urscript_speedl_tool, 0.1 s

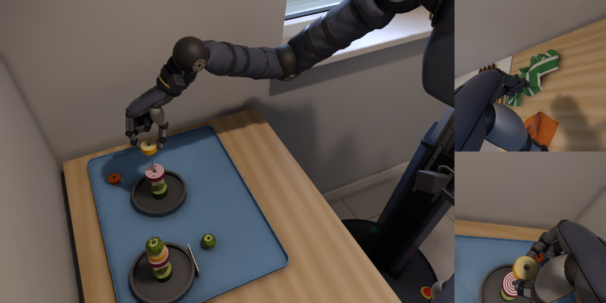R -178 585 567, 0 95 -31, -100 0 -1, 20, tips 15 22 124, 15 68 125, 7 45 65, -10 43 57, -22 41 52. L 240 497 138, 0 100 0, 67 0 75, 96, tips 15 12 123, 21 -106 124, 4 -106 125, -13 -107 122, -28 -104 102. Base. Camera 1642, 0 73 68, 100 0 0

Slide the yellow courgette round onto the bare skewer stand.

speedl(in_tool([-0.021, 0.000, 0.050, 0.00, 0.00, 0.00]), a=5) # right
rq_move(243) # right
set_thumb([0.000, 0.000, 0.000]) # right
set_index([0.000, 0.000, 0.000]) # right
set_middle([0.000, 0.000, 0.000]) # right
set_ring([0.000, 0.000, 0.000]) # right
set_little([0.000, 0.000, 0.000]) # right
speedl(in_tool([0.000, 0.000, 0.000, 0.00, 0.00, 0.00]), a=5) # left
rq_move(0) # left
set_thumb([0.000, 0.000, 0.000]) # left
set_index([0.000, 0.000, 0.000]) # left
set_middle([0.000, 0.000, 0.000]) # left
set_ring([0.000, 0.000, 0.000]) # left
set_little([0.000, 0.000, 0.000]) # left
set_base([0.000, 0.000, 0.00])
